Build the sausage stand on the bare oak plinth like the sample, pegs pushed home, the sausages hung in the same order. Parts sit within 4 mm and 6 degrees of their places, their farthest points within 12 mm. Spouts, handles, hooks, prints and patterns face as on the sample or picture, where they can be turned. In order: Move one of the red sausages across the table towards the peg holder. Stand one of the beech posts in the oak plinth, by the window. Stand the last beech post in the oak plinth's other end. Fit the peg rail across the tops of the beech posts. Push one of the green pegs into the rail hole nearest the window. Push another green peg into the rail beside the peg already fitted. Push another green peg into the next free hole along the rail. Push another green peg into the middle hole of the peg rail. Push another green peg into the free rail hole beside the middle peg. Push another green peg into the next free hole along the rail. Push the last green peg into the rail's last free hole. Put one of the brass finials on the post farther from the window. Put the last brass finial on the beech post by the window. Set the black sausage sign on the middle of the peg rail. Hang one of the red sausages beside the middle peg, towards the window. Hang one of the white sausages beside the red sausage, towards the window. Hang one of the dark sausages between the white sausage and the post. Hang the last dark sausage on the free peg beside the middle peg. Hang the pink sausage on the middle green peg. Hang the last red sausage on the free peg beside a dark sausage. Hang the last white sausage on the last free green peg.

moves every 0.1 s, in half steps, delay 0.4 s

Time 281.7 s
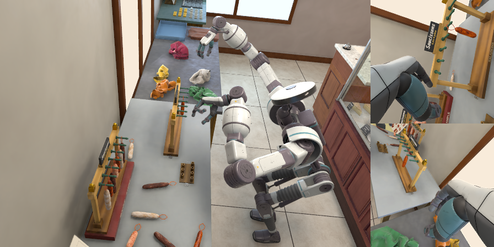C539 R556748764499600500419500441037t522529653i530587655m506586654e666759774 L540759584451576457580520443031t521478653i522406655m509446593e585761485

L471522425515468492500e522520473
L467518425516466494500e528508469
L465528424513466495500e532498469
L464528426512466497500e530502470
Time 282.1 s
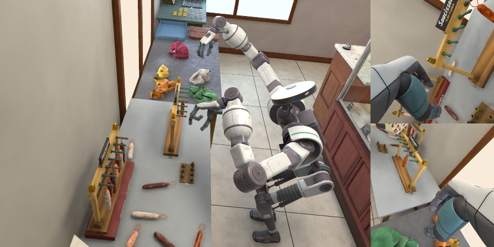C539 R556748764499600500419499441037t522529653i530587655m506586654e666759774 L536759569467584458592518465031t521478653i522406655m509446593e594756475

L462532425512466499500e523514475
L460534426512464499500e516522479
L460536426512464499500e512524484
L459534428511464501500e510520487
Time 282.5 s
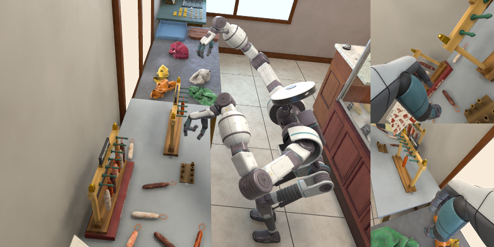C539 R556748764499600500419500441037t522529653i530587655m506586654e666759774 L530765553482590462598516490031t521478653i522406655m509446593e600758468

L459532428511464501500e510516487
L460536430511464501500
L458534430510466502500
L457534431510466502500
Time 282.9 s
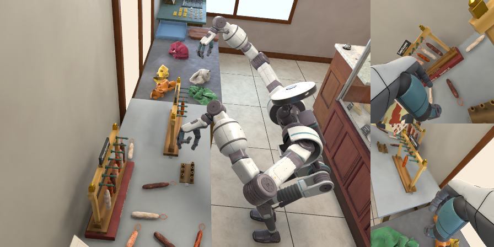C539 R556748764499600500419500441037t522529653i530587655m506586654e666759774 L522772537493594467598513517031t521478653i522406655m509446593e603762464

L457536431510464502500
L456536433509464504500e497512501
L456536433507464503500e497512501
L457534436506464505500e493508506
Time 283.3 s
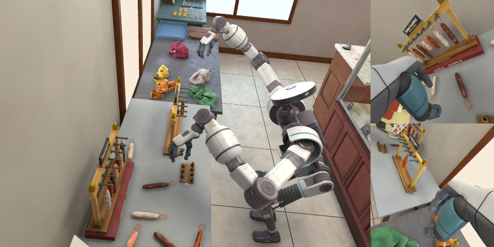C539 R556748764499600500419500441037t522529653i530587655m506586654e666759774 L513779522500597475589511543031t521478653i522406655m509446593e605766462

L456536438506464505500
L454534439508464506500
L454538439508464506500
L453536440506464507500
